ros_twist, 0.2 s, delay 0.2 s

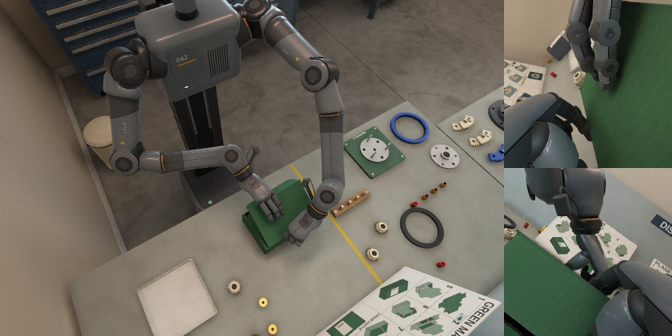R 552 -2 972, 39 11 -91, 91 11 40, 96, tips 17 -15 121, 28 100 125, 6 102 125, -17 101 121. L 680 31 928, 12 0 -99, -18 98 -2, 19, tips 17 -22 123, 26 -71 124, 6 -44 75, -13 -40 67. Base. Camera 814 -245 1892, -40 25 -88, 51 86 2

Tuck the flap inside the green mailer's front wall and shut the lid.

right_twist: {linear: {x: 0.024, y: 0.001, z: -0.001}, angular: {x: 0.03, y: -0.17, z: 0.03}}
right_gripper: {position: 0.084}
right_thumb: {thumb_x: -0.004, thumb_y: 0.009, thumb_z: 0.004}
right_index: {index_x: 0.000, index_y: -0.012, index_z: 0.001}
right_middle: {middle_x: 0.000, middle_y: -0.011, middle_z: 0.000}
right_ring: {ring_x: -0.003, ring_y: -0.015, ring_z: 0.000}
left_twist: {linear: {x: 0.000, y: 0.000, z: 0.000}, angular: {x: 0.00, y: 0.00, z: 0.00}}
left_gripper: {position: 0.020}
left_thumb: {thumb_x: 0.000, thumb_y: 0.000, thumb_z: 0.000}
left_index: {index_x: 0.000, index_y: 0.000, index_z: 0.000}
left_middle: {middle_x: 0.000, middle_y: 0.000, middle_z: 0.000}
left_ring: {ring_x: 0.000, ring_y: 0.000, ring_z: 0.000}
cmd_vel: {linear: {x: 0.000, y: 0.000}, angular: {z: 0.00}}
